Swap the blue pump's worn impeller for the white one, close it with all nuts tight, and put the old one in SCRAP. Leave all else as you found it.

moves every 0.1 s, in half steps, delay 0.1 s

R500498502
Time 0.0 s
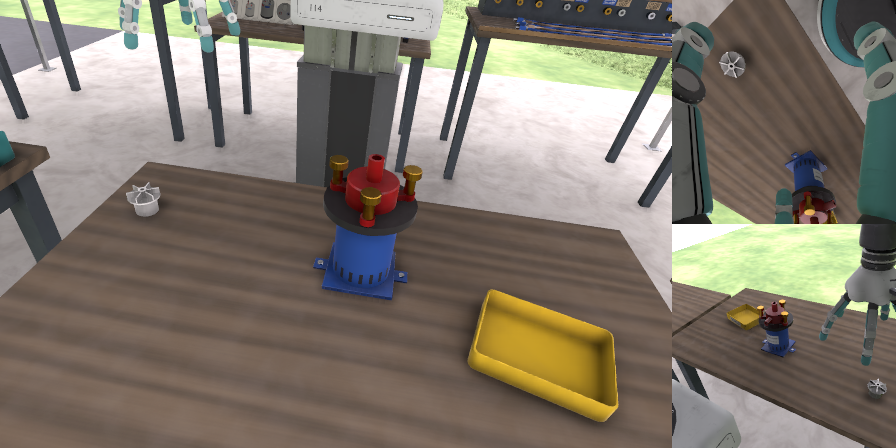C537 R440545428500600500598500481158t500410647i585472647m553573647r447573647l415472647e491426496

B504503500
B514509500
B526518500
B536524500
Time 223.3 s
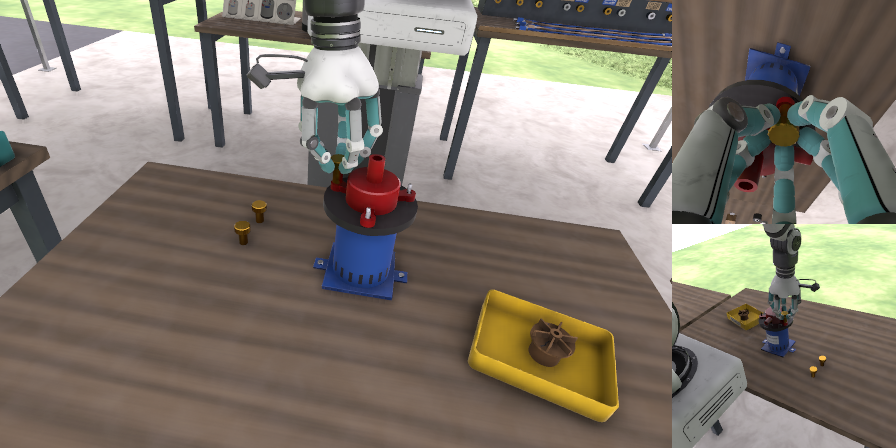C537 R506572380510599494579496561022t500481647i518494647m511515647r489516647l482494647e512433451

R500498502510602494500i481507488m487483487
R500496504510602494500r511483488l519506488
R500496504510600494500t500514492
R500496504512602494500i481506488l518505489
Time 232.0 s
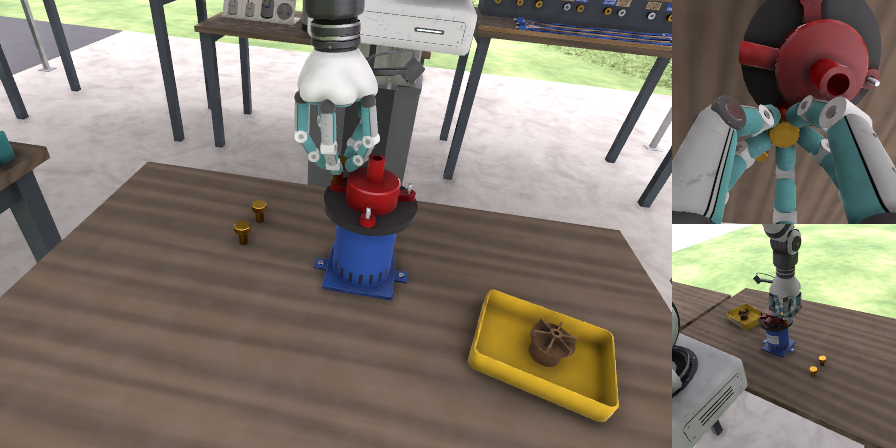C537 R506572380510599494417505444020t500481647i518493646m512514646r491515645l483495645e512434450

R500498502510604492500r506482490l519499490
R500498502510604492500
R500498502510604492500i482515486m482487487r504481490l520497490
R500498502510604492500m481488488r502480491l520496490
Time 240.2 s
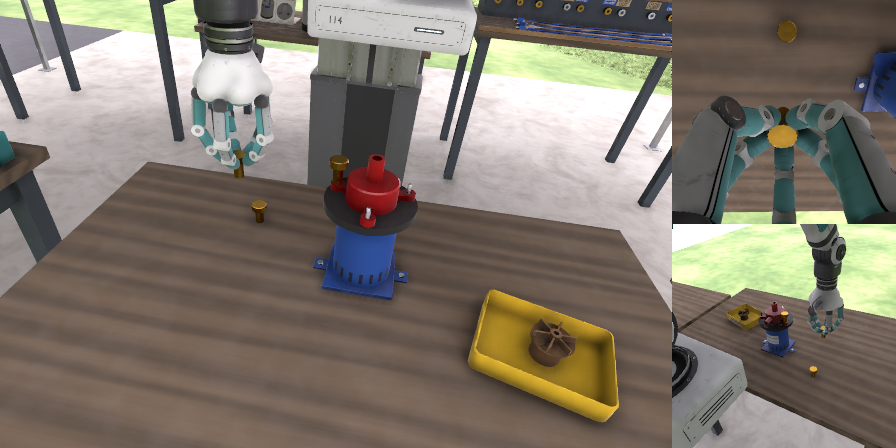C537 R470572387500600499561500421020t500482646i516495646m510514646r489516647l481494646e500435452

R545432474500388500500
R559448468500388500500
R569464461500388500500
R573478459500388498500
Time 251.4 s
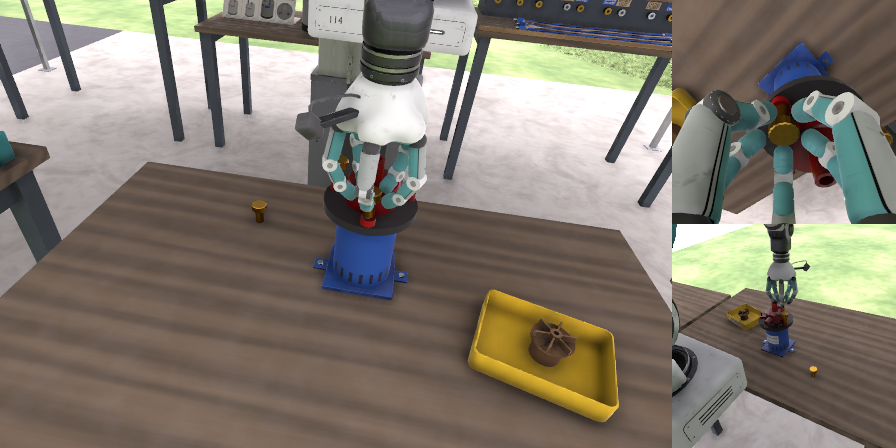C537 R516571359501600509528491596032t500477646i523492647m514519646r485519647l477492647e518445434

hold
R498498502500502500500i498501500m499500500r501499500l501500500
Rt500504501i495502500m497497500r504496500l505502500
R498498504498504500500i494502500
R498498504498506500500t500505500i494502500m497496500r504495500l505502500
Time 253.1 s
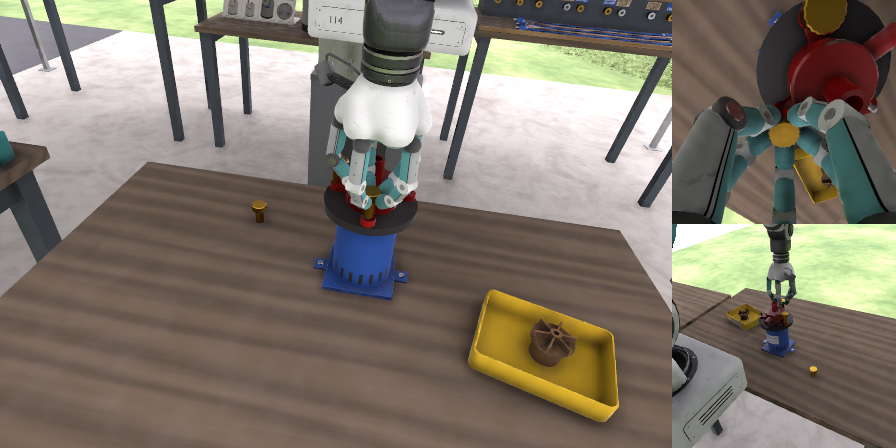C537 R516572359501600508595501470020t500481647i518494647m511514646r490515646l483494646e518445434

R498496504502602510500m486485488r511482488
R498496504502602510500
R498496504502600510500
R498496504502602508500
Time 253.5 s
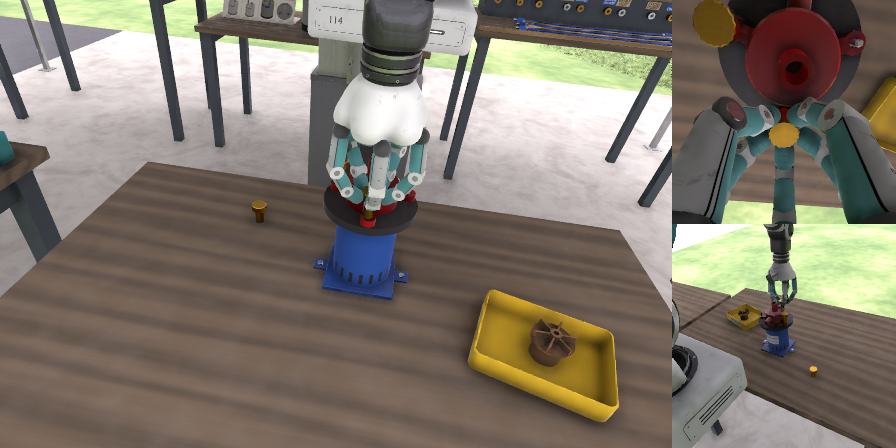C537 R516572359501600508547506412020t500481647i518494647m511514646r490515646l483494646e518445434

R498496504502604508500
R498496504504606510500
R498496504504606510500
R498496504502606508500
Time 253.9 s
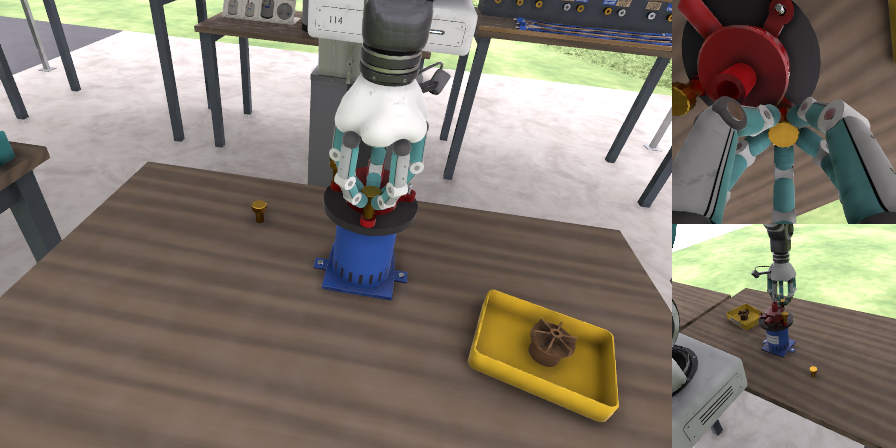C537 R516572359501600508462508408020t500481647i517494647m510514645r489514646l482494647e518445434

R498496504502606508500
R498496504502606508500i478507486m488486490r512483489l521507487
R498496504502606510500
R498496504502608510500
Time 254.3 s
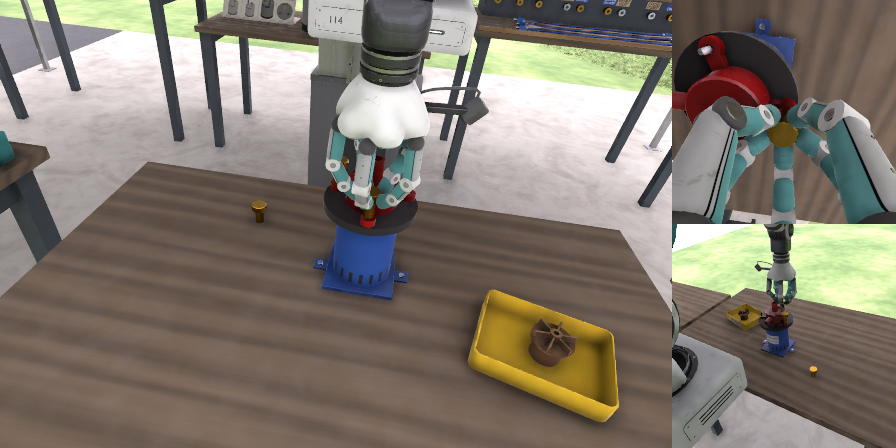C537 R516572359501600508411505454020t500481647i517495647m510514645r489514647l482494647e518445434

R498496504502608508500
R498496504502606508500
R498496504502606508500i479506487m489485489r513482487l522508486
R500496504502604508500
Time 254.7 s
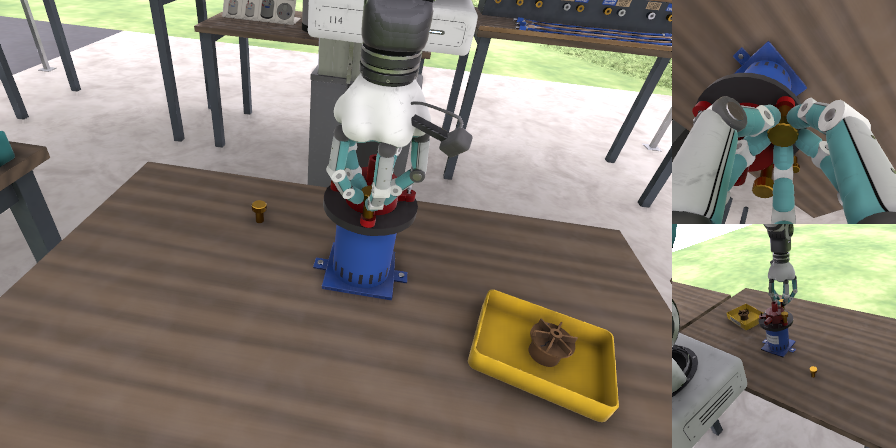C537 R516572359501600508409498542021t500481647i517495647m510515646r488515647l482494647e518445434

R500496504502602508500
R498496504502602508500
R498496504502602508500
R500498504502576506500
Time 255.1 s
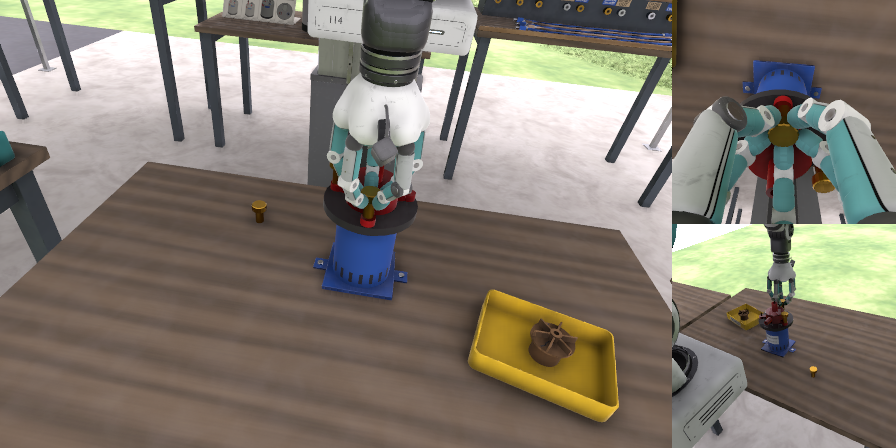C537 R516572359501600508456493589020t500482646i517495647m510515646r489515647l482494647e518445434

R500496504500534504500
Ri478505487m489484489r512481487
hold
Rt500514492i479504488r511482488l520508487
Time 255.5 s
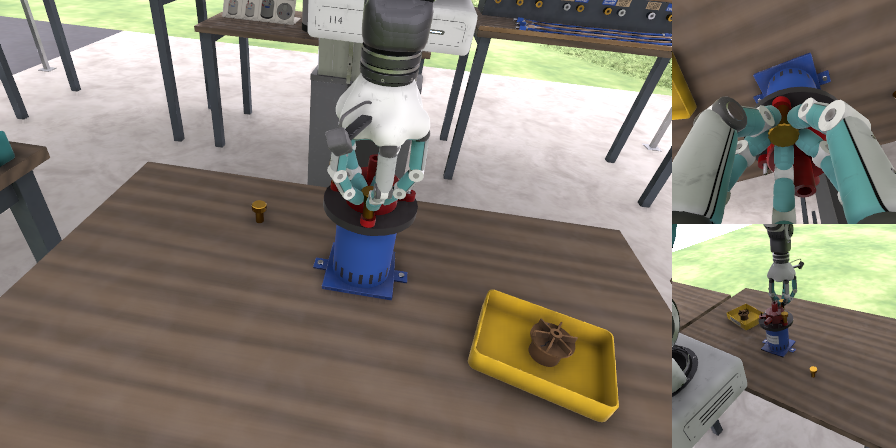C537 R516572359501600508489492599021t500482646i517495647m510515646r489515647l482494647e518445434

R498496502t500507497i489502495m495492496r506491495l510504495
R498492502t500499500i500501500m499500500r501500500l500500501
R498484502502492498500i501500500m500501500r500501500l499500500
R498476502502482496500
R498476502502454494500t500500499i500500499m500500499r499500499l500500499
R498488504502422492500t500499499i501499499m501501499r498501499l498499499
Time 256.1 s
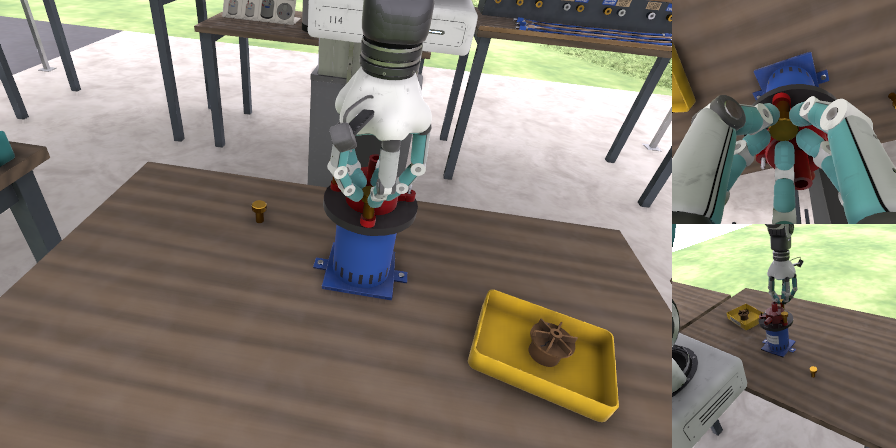C537 R516568359502600509478492597023t500480647i519495647m510516646r489516647l481494647e518444435

R500498502500402490500t500496500i504498500m503504500r497504500l496498500
R500500502498396490500i504498500m503503501l496499500
R498500502498396490500r499502500
R498498502498396490500
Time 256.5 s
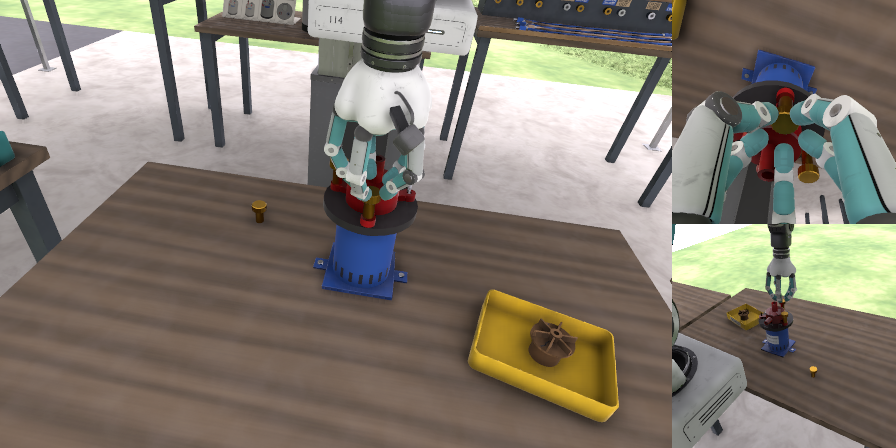C537 R516568359502599510418496558031t500477646i522493647m513519646r486519647l478492647e518445435

R498498502500394490500
R498498502500394490500
R498498502498396488500
R498498502498396488500
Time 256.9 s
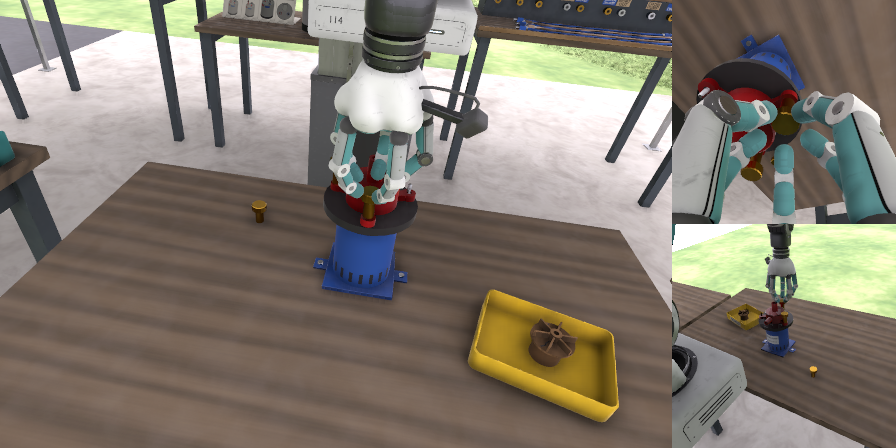C537 R516568359501599510400502492031t500476646i523493647m513519647r486519647l477493647e518445435

R498498504498396490500
R498498504500396490500
R498498502500396490500
R498498502500396488500
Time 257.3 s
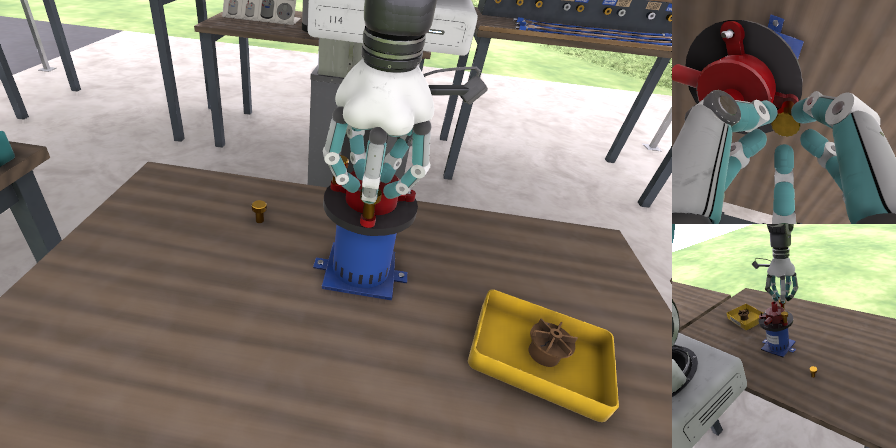C537 R516568360501599510436508424031t500476646i523493647m513519647r486519647l477493647e518445435

R498498502498394488500
R498498502498394490500
R498498502498396490500
R500498502498396490500
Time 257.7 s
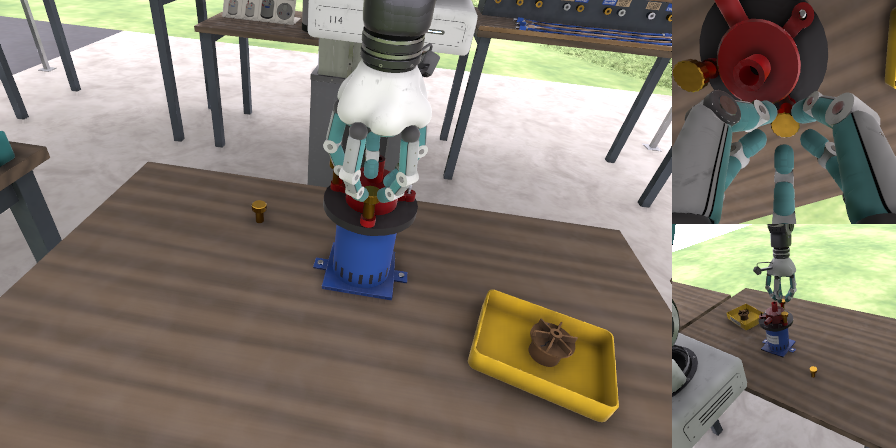C537 R516568359501600510520509402031t500476646i523493647m513519647r486519647l477493647e518445435

R498498504500396490500
R498498504500396490500
R498498502498396488500
R498498502498396488500
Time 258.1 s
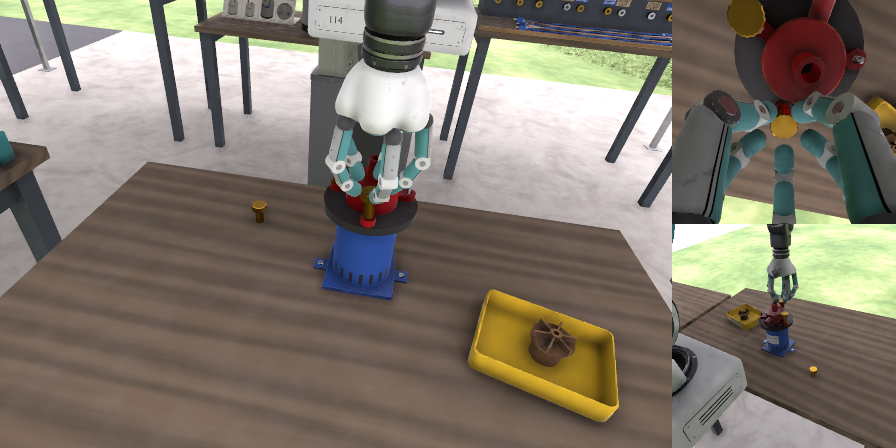C537 R516568360501599510578506437031t500476646i523493647m513519647r486519647l477493647e518445435

R498498502498396490500
R500498502498394490500
R500498502498394490500
R498498502498396490500
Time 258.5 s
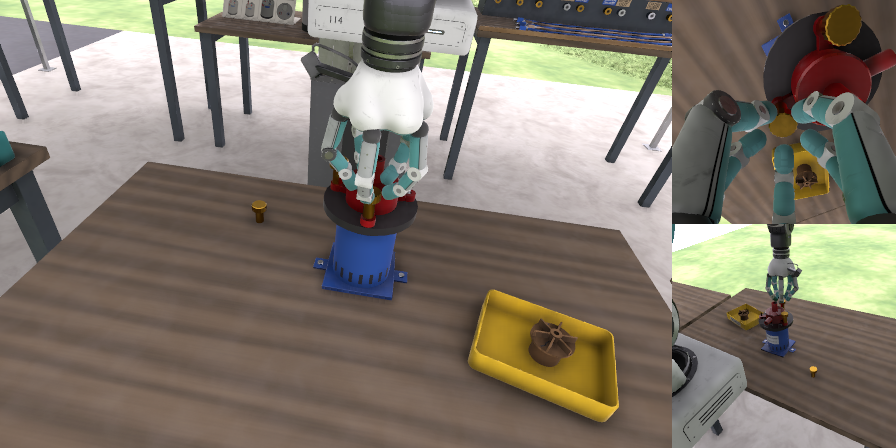C537 R516568359502600510598496521031t500476646i523493647m513519647r486519647l477493647e518444435

R498498504500396490500
R498498504500396490500
R498500502498400490500
R498508502498428492500
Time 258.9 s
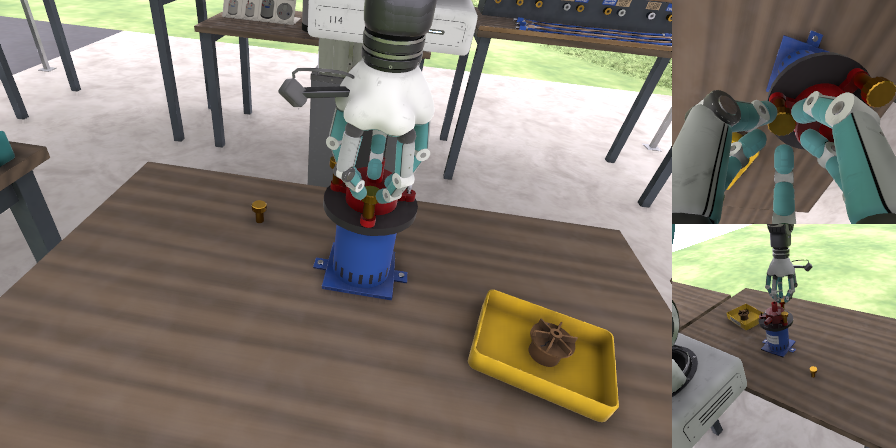C537 R516568359501599510554491584031t500476646i523493647m513519647r486519647l477493647e518445435

R498516502500460496500
R498516502500482498500
R498510502
hold
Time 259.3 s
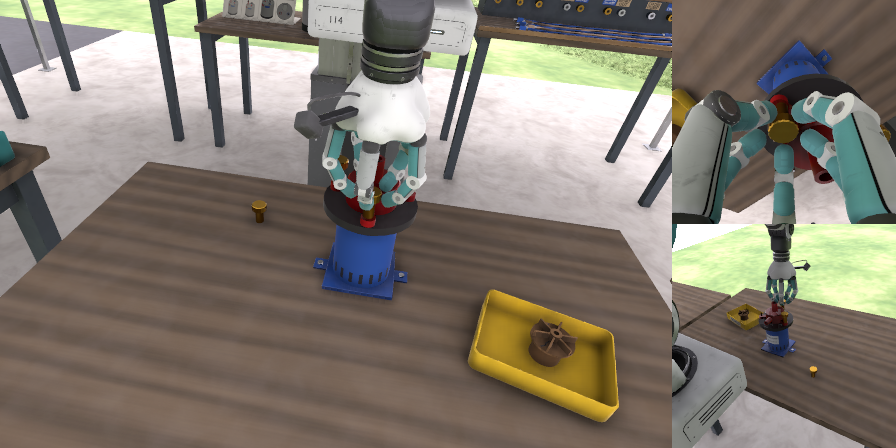C537 R516571359501599510528490595031t500476646i523493647m513519647r486519647l477493647e518446434

hold
hold
R498498502500502500500t500503500i496501500m498496500r502497500l504501500
R498498502500504500500t500505500i495501500m497495500r503496500l506502500
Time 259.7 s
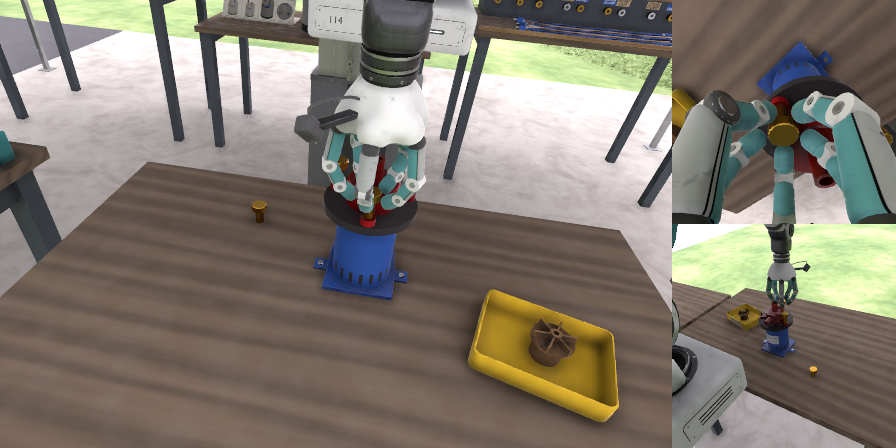C537 R516572360502600510528490595031t500477646i523493647m513519647r486519647l477493647e518446434

R498498502500504500500i495501500r503496500
R498498502500506500500t500505500i495502499m496495499r503495499l506502499
R498498502500512502500t500501500i498501499m498498499r501498499l503501499
R498500502500524502500t500506497i491503495m494491494r506492495l510503494
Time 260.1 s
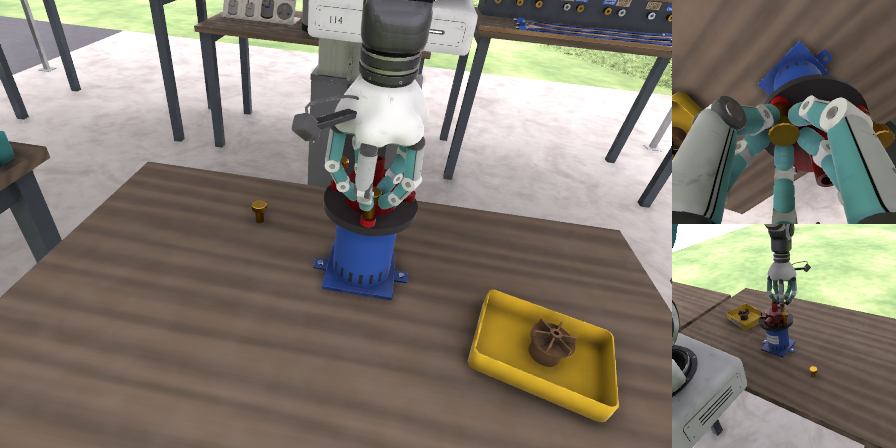C537 R516572359501599510534490593023t500481647i519494647m512516648r488516647l481494648e518446434

R500500502500556506500t500511493i484505490m489485489r510485490l518505489
R498498502500586508500t500515491i479507487m486481486r513481487l522507486
R498498502500598510500r512482487
R498496502500602510500m486483487r511482488l521506488
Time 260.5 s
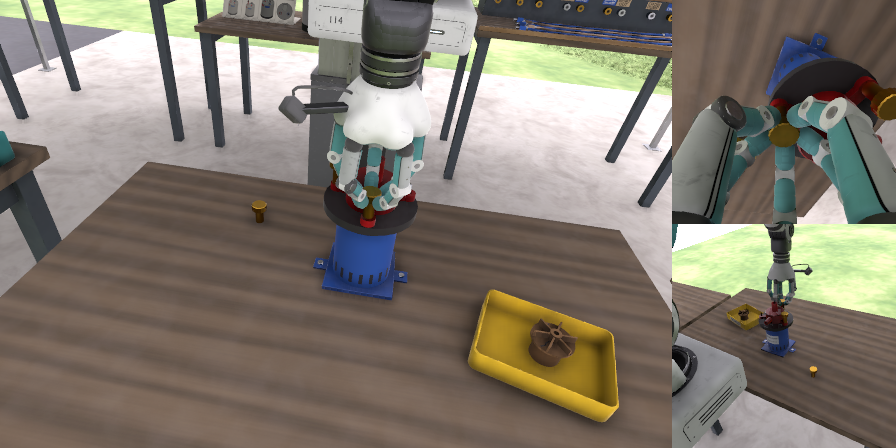C537 R516572359502600510573492568020t500482646i518494646m512514647r490516646l482495646e518446434

R498496502500602510500r510482488
R498496502502602510500l520506488
R498496502502602510500
R498496502502602512500
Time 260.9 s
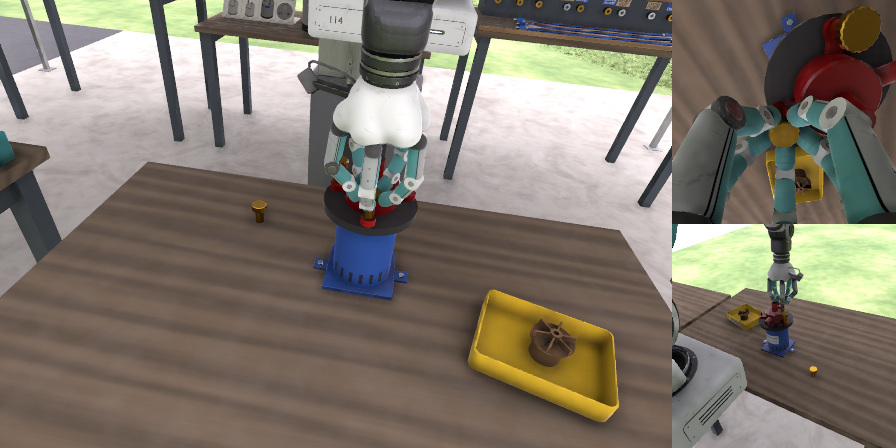C537 R516572359502600509599499488020t500481646i518493647m512514647r491515646l483494646e518446434

R498496504502602512500
R498496504502602510500i480509487m485484487r509483490
R498498504502602510500
R498496504502602512500
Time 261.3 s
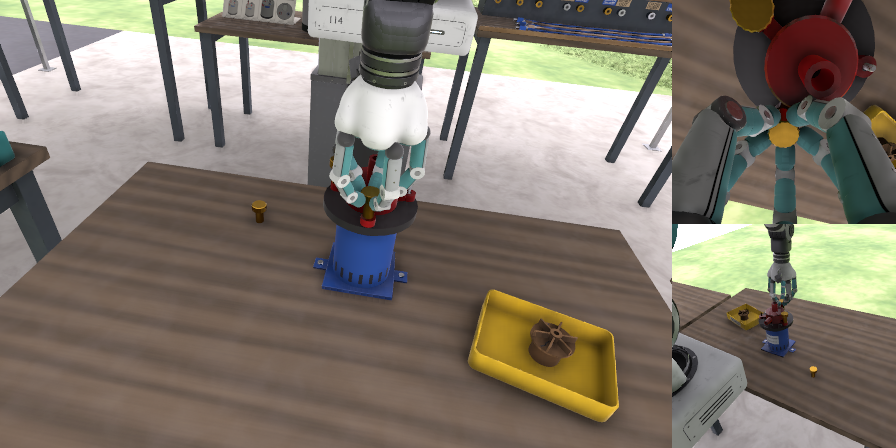C537 R516572359502600510570506429020t500481646i518493647m511514646r491515645l483494646e518446434

R498496504502600512500
R498498504502602510500
R498498504502604510500
R498498504502606510500m487485489r509484490l521506487
